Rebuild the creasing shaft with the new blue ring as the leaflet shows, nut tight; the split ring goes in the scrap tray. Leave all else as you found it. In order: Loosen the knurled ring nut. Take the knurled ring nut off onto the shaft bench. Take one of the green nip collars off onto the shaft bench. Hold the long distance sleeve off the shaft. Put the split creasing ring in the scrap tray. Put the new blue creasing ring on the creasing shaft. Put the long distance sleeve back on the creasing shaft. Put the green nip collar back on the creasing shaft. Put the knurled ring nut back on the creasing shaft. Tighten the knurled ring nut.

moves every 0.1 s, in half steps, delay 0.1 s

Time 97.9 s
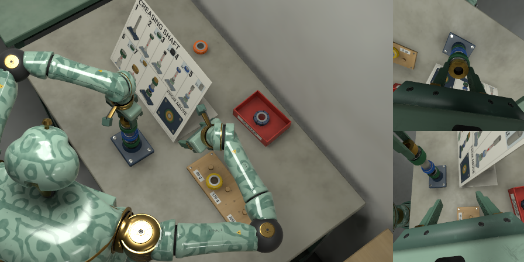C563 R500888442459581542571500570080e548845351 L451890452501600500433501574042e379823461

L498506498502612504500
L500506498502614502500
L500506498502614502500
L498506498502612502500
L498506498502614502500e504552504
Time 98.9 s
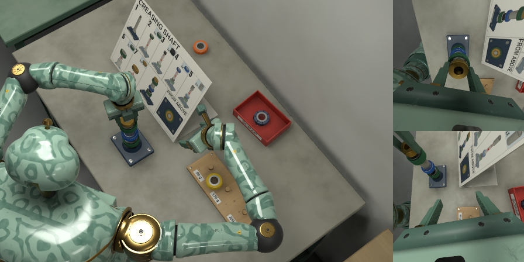C563 R500888442459581542571500570080e548845351 L451890452501600500596500527042e379845464

L498506498500612502500
L498506498500612502500
L498506498500614504500
L498506498502612504500e506518495
L498506498502612502500e502504498
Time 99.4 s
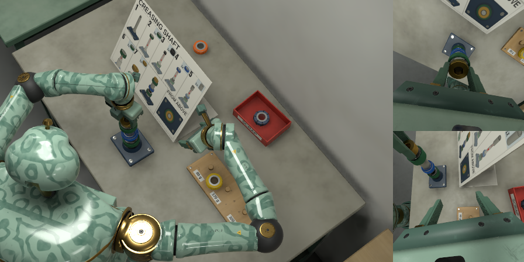C563 R500888442459581542571500570080e548845351 L451890452501600499573499431042e381856462

L498506498500614504500e500498500
L498504500502614504500e500500500
L498504500502614504500e502506498
L498504500502614502500e502508498
L498504500502610502500
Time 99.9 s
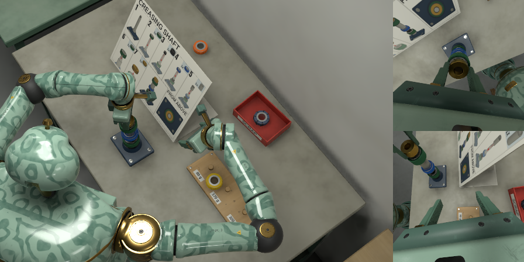C563 R500888442459581542571500570080e548845351 L451890452501600499480499402042e382857462

L498504500502596502500
L498504500502578502500
L498504500502548502500
hold
hold
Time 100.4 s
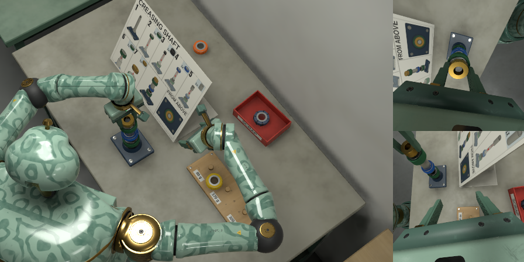C563 R500888442459581542571500570080e548845351 L451890452500600500418500443042e383861461

L498504500500500500500
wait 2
L498504500500500500514
hold
L498504500
hold
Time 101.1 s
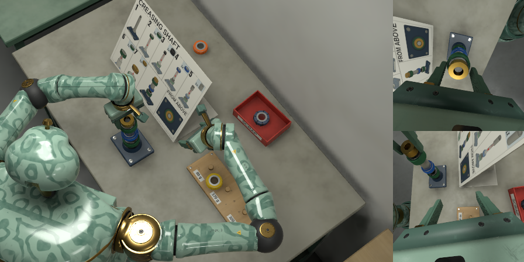C563 R500888442459581542571500570080e548845351 L451891452500600500417500444056e383861461

L498500498500496500500
L500500498500470500500
L500498500500440500500
L500498500500414500500
L498498498500398498500
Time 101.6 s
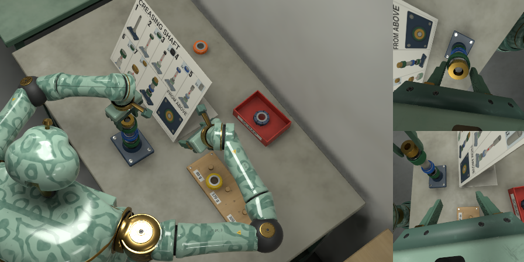C563 R500888442459581542571500570080e548845351 L451891452500600500437500422056e382859461

L498498498502390498500e489464509
L498498500502388498500
L500498500500388498500
L500498500500388498500
L500498498500390498500
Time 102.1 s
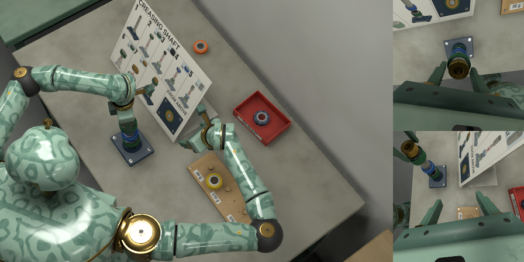C563 R500888442459581542571500570080e548845351 L451891452500600500532500405056e380848464

L500498498500390498500
L500498500500390498500
L498498500500388498500
L498498500500388498500
L500498498500388498500
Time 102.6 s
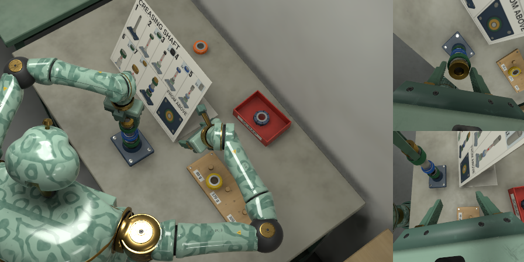C563 R500888442459581542571500570080e548845351 L451891452500600500597500478056e378837464

L500498498500390498500
L500498498500388500500
L500498498500388500500
L500498500500390498500
L498498500500390498500
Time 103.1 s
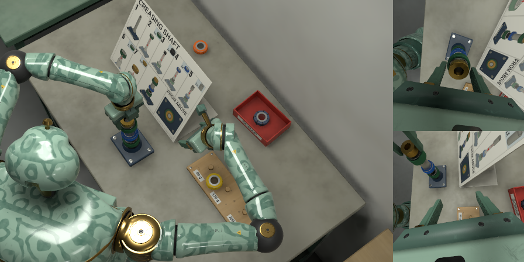C563 R500888442459581542571500570080e548845351 L451891452500600500570500572056e379825461

L498498498500388498500
L500498498500388498500
L500498498500390498500
L500496500500390498500
L500496500500388498500
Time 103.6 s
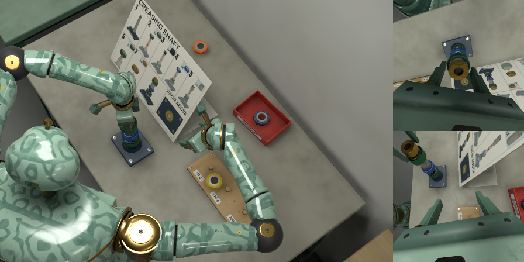C563 R500888442459581542571500570080e548845351 L451891452500600500476500597056e381814457

L500498500498388498500
L500498498498390498500e508476483
L498498498500390498500e505488491
L498498500500390500500e500500500
L500500498500388500500e500504502
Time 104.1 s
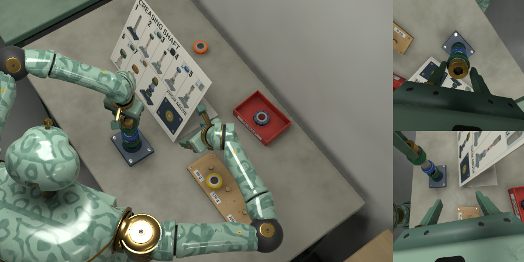C563 R500888442459581542571500570080e548845351 L451890452500600500405500530056e383806452

L500500498500388498500e498502502
L500498498500388498500
L500498500500392498500
L500498498500406498500
L500498500500424498500
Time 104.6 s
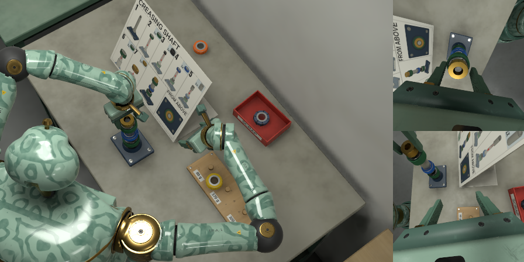C563 R500888442459581542571500570080e548845351 L451890452500600500423500436056e385804450

L498498500500454500500
hold
hold
hold
L500500498500502500460
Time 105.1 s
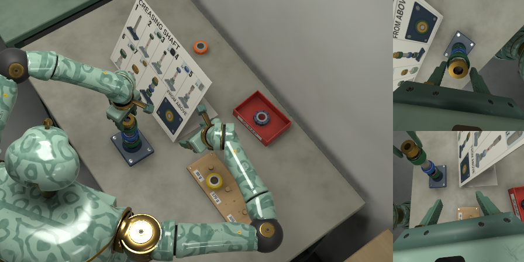C563 R500888442459581542571500570080e548845351 L451890452500600500444500417056e386800446

L500500498500500500460
L500500498500500500460
L500500498500500500490
L498500498500516500490
L498500498500544500490
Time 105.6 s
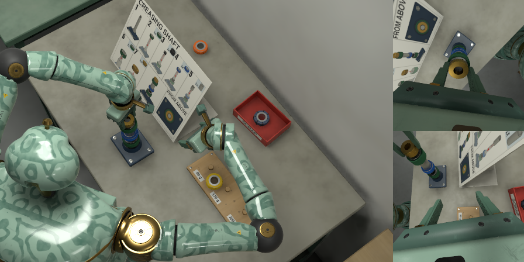C563 R500888442459581542571500570080e548845351 L451890452500600500443500418043e387800446

L498500498500574502500
L498500498500596502500
L498500498500608502500
L498500498498612502500
L498500498498612502500
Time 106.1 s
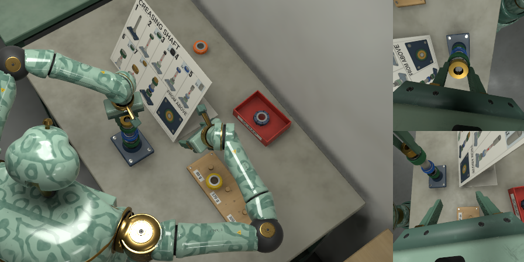C563 R500888442459581542571500570080e548845351 L451890452500600501402500481043e383807453

L498502498500612502500
L498502498500612502500
L498502498500612502500
L498502498500612502500
L498502498500612504500
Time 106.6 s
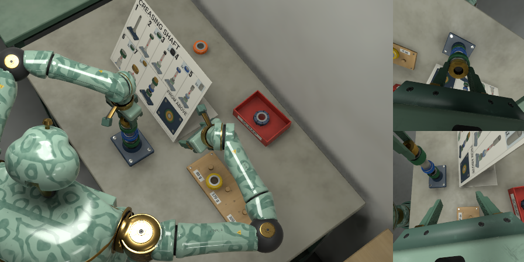C563 R500888442459581542571500570080e548845351 L451890452501600500433501574043e379819460

L498502498500612504500
L498502498500612502500
L498502498500610502500
L498502498500610502500
L498502498500610502500
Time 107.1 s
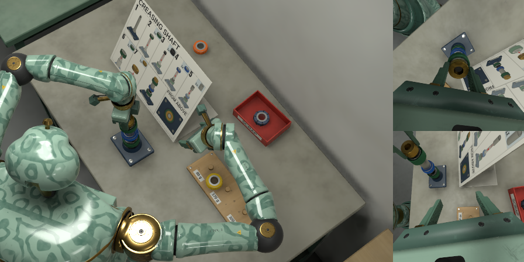C563 R500888442459581542571500570080e548845351 L451890452500600500528500596043e379831463

L498502498500612500500
L498502498500612502500
L498502498500612502500
L498502498500612502500e506550499
L498502498500612502500
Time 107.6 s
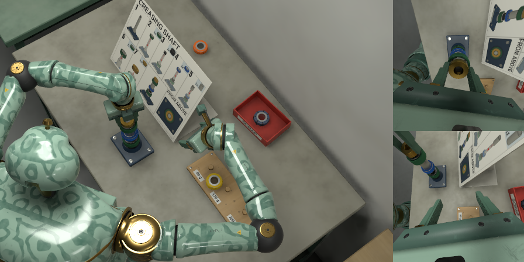C563 R500888442459581542571500570080e548845351 L451890452500600500597500526043e379841464

L498502498500612502500
L498502498500612502500
L498502498500612504500e511544493
L498502498500612504500
L498502498500612502500e507526493
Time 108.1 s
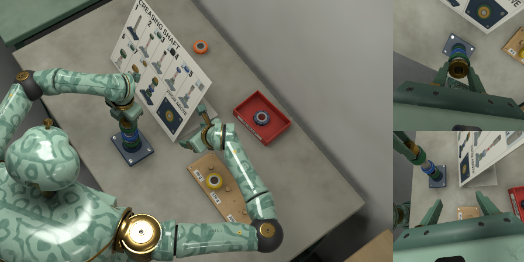C563 R500888442459581542571500570080e548845351 L451890452500600500573500431043e381853463

L498502498500612502500e502510496
L498502498500610502500e502504498
L498502500500612502500e500500500
L498502500500612502500e500502500
L498502500500612502500e504508498
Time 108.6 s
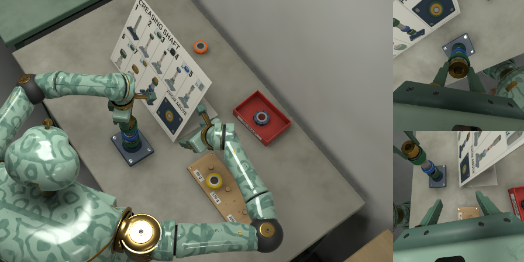C563 R500888442459581542571500570080e548845351 L451890452501600500479500402043e381857462

L498502500500602502500
L498502498500588502500
L498502498500562502500
L498502498500530502500
hold
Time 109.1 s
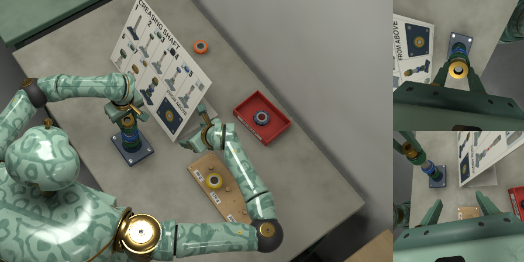C563 R500888442459581542571500570080e548845351 L451890452501600500418500443043e383860461

hold
L498502498500500500513
hold
hold
hold
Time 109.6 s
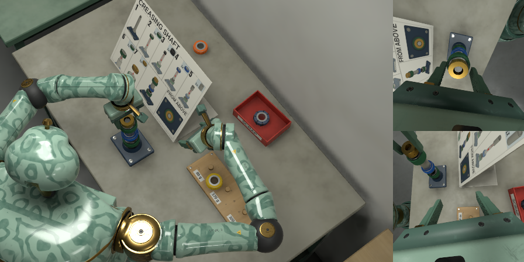C563 R500888442459581542571500570080e548845351 L451891452501600500417501444056e383861461

L500498500500494502500
L500498500500470500500
L500500498500440500500
L498500498500414498500
L498498498500396498500e489468509
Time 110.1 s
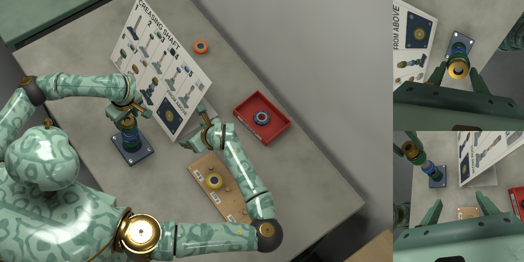C563 R500888442459581542571500570080e548845351 L451891452500600500437500422056e382858461

L500498500500390498500
L500498500500390498500
L500498500500388498500
L498498498500388498500
L498498500500388498500
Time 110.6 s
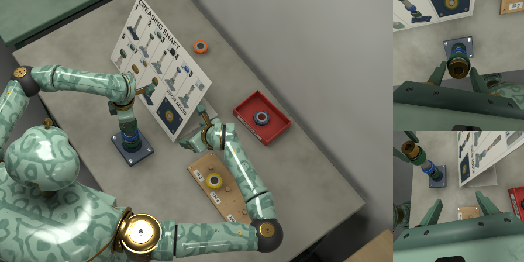C563 R500888442459581542571500570080e548845351 L451891452500600500532500405056e380848464

L500498500500390498500
L500498500500390500500
L500500498500390500500e498464498
L500498498500390498500
L500498498500388498500
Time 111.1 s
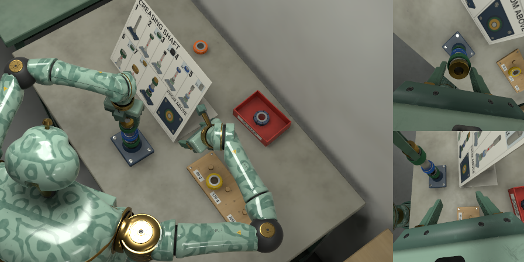C563 R500888442459581542571500570080e548845351 L451891452500600500597500477056e379837464

L498498500500388498500
L500498498500390498500
L500498498500388500500
L500498498500388500500
L498498500500388498500
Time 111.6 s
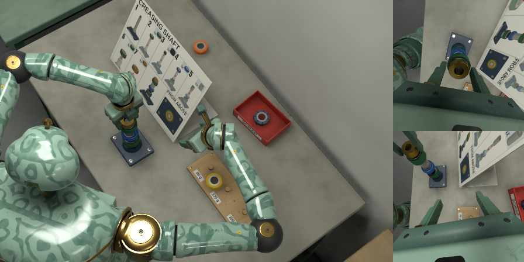C563 R500888442459581542571500570080e548845351 L451891452500600500570500572056e379826462

L498498500500390498500
L500498500500390498500
L500498498500388498500
L500498498500388498500
L500498498498388498500e515454472
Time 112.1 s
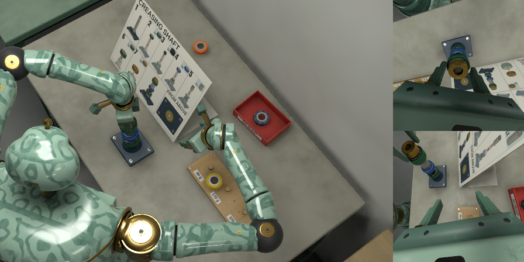C563 R500888442459581542571500570080e548845351 L451891452500600500475500597056e380815458

L500498500498390498500
L498498500500388500500e512474481
L498498498500390500500e503492494
L500500498500390498500e500500500
L500500500500388498500e498502502
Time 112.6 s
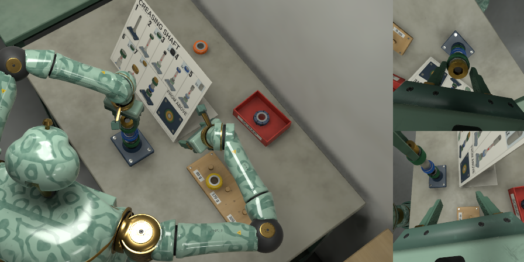C563 R500888442459581542571500570080e548845351 L451891452500600500405500530056e383807452

L500498498500388498500e500506504
L500498498500390498500
L500500498500392498500
L500498498500404500500
L500498500500422500500
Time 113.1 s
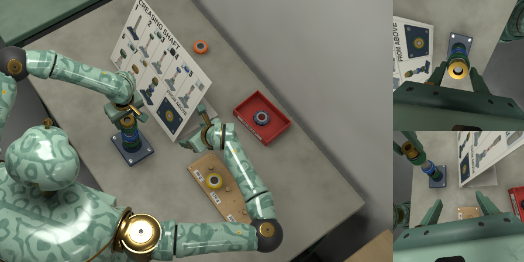C563 R500888442459581542571500570080e548845351 L451891452500600500423500436056e384804450

L498498500500456500500
L498498500
hold
hold
L500500500500500500460
L500500500500500498460
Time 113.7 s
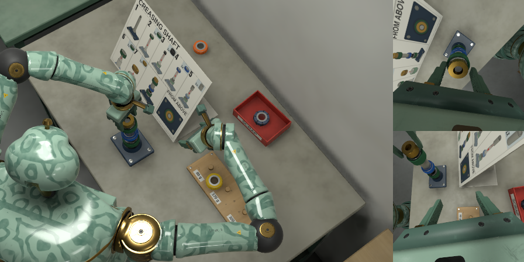C563 R500888442459581542571500570080e548845351 L451891452500600500443500418056e387801447

L500500498500500500460
L498500498500500500490
L498500498500506500490
L498500498500530500490
L498500498500558500500
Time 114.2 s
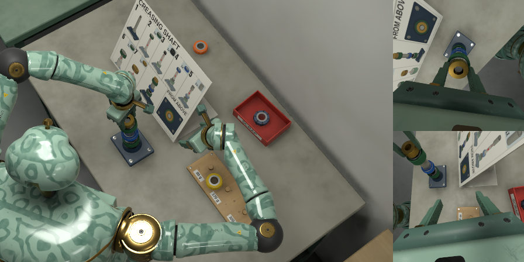C563 R500888442459581542571500570080e548845351 L451891452500600500442500418043e386801447

L498500498500586500500
L498500498500604502500
L498500498500612502500
L498500498500612502500
L498500498500612502500
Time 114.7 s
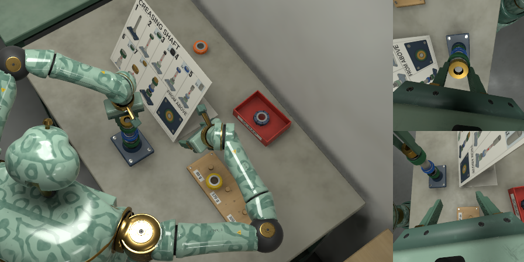C563 R500888442459581542571500570080e548845351 L451891452500600500402500482043e382809454

L498502498500610502500
L498502498500610502500
L498502498500612502500
L498502498500612504500
L498502498500612504500
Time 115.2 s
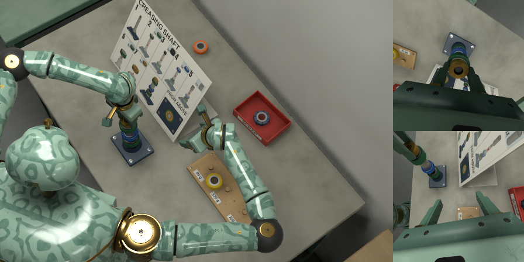C563 R500888442459581542571500570080e548845351 L451891452501600500433501574043e379821460

L498502498500612504500
L498502498500612502500
L498502498500610502500
L498502498500612502500
L498502498500610502500
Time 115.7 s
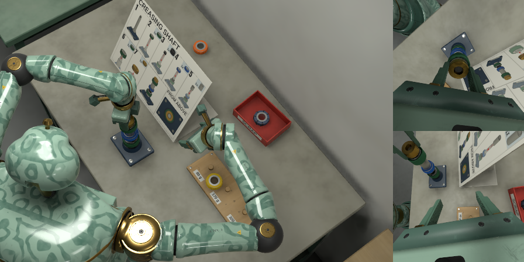C563 R500888442459581542571500570080e548845351 L451891452500600500529500596043e379832463

L498502498500612502500
L498502498500612502500
L498502498500612502500
L498502498500612502500
L498502498500612502500e506548497
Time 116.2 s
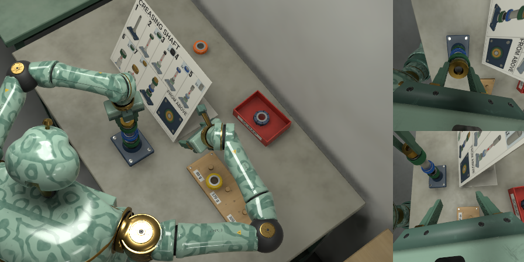C563 R500888442459581542571500570080e548845351 L451891452500600500597500526043e379843464

L498502498500612502500
L498502498500610502500
L498502498500612502500e511544491
L498502498500612504500
L498502498500612504500e507522493
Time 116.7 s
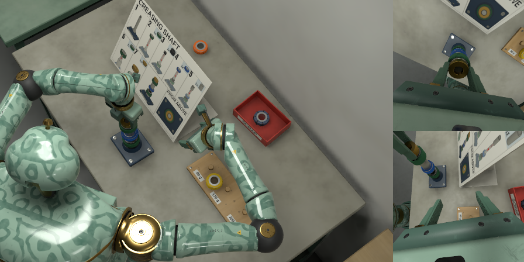C563 R500888442459581542571500570080e548845351 L451891452501600500573499431043e381854463

L498502498500612502500e502504498
L498502498500612502500e500500500
L498502498500612502500e500500500
L498502498502612504500
L498502498502608502500
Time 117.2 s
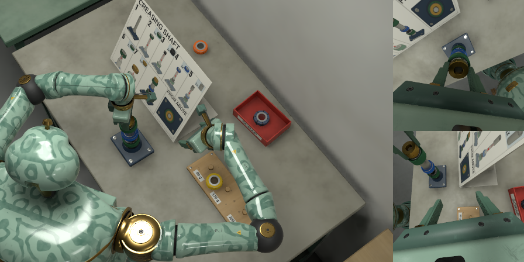C563 R500888442459581542571500570080e548845351 L451891452501600499479500402043e381857462

L498502498500596502500
L498502498500576500500
L498502498500546500500
hold
hold
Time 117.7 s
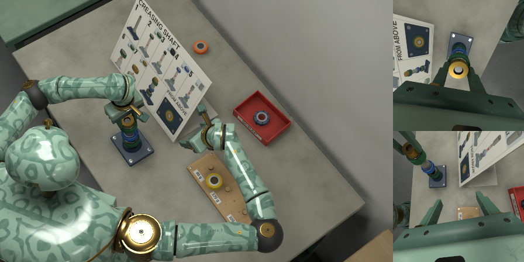C563 R500888442459581542571500570080e548845351 L451891452500600500418500443043e383862460

hold
L498502498500500500513
hold
hold
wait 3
L500498498500482500500
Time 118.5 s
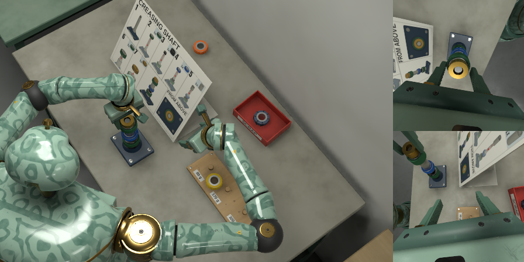C563 R500888442459581542571500570080e548845351 L451891452500600500417500445056e383863460

L500498498500454500500
L500498500500426500500
L498500500500404498500e491474509
L498498500500392498500
L500498498500390498500
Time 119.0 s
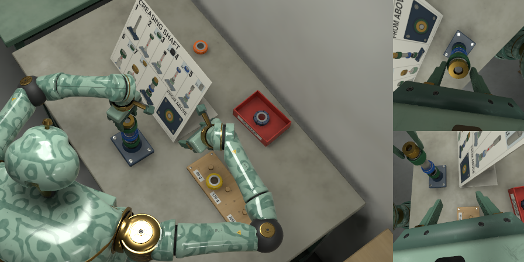C563 R500888442459581542571500570080e548845351 L451891452500600500453500412056e382858462

L500498498500390498500
L500500500500388498500
L498498500500388498500e494464505
L498498500500388498500
L500498498500390498500
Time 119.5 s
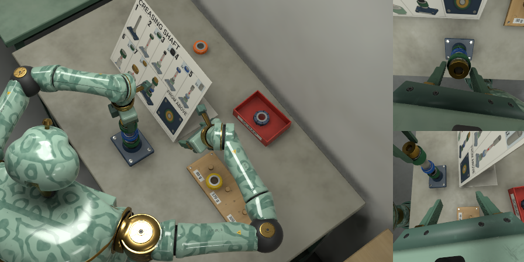C563 R500888442459581542571500570080e548845351 L451891452500600500550500414056e380847464

L500500498500388498500
L500498498500388498500
L498498500500388500500
L498498500500388500500
L500498498500390498500
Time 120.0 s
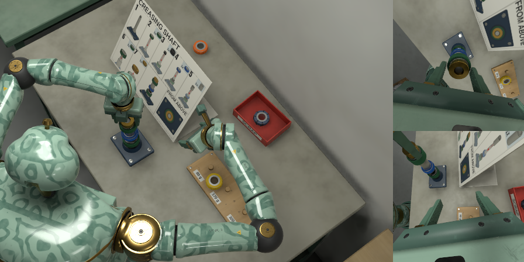C563 R500888442459581542571500570080e548845351 L451891452500600500600500498056e378836464

L500498498500390498500
L500498498500388498500
L500498500500388498500
L500498500500390498500
L498498500500390500500
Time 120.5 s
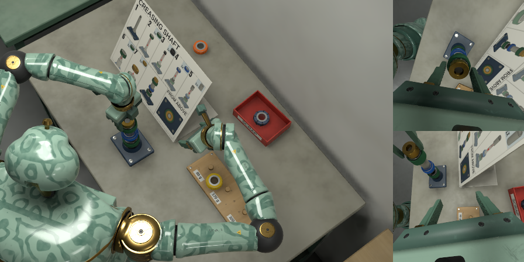C563 R500888442459581542571500570080e548845351 L451891452500600500554500584056e379825461

L498498498500388498500
L500498498500388498500
L500498498498390498500
L500498500500390498500
L500498500500390498500
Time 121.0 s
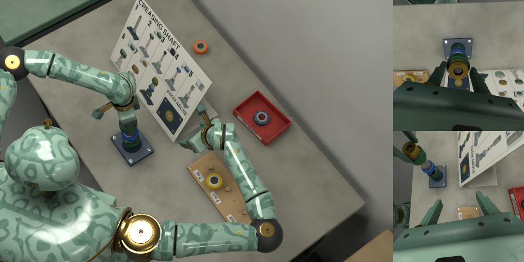C563 R500888442459581542571500570080e548845351 L451891452500600500456500590056e381814457

L500498498500390498500e510468479
L500498498500388498500e509480485
L498498500500388500500e506496495
L498500500498388500500e500504502
L500500498500390498500e504498498
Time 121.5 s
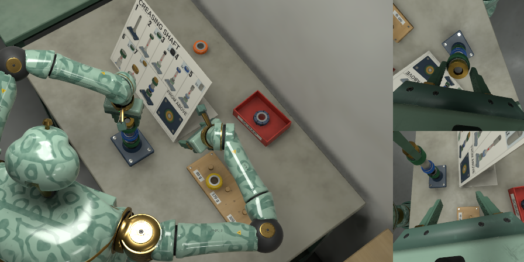C563 R500888442459581542571500570080e548845351 L451891452500600500400500509056e383807453

L500498498500390498500
L500498498500398498500
L500498498500412498500
L500498500500438500500
L500498500500470500500
